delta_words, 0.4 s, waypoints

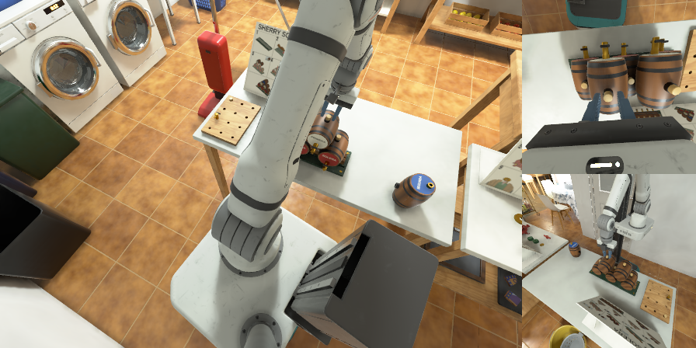R 235 600 568, -4 100 2, -90 -5 44, 30. Base. Head -55 61. Camera 833, 0 87 49, 100 0 0

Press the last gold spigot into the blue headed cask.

R left 65 up 34 away 7 tipaway 1 tipright 1 open 4 B500500500
